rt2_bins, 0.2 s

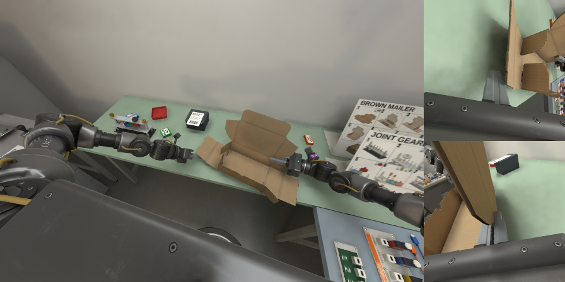R 561 -149 65, 15 96 -22, 98 -18 -11, 3. L 485 210 31, 45 -64 -62, -22 -76 61, 0. Base. Camera 122 24 661, 60 19 -78, 30 -95 0

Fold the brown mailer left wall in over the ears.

0 130 129 125 120 136 128 255 137 121 144 124 146 124 255 128 128 128
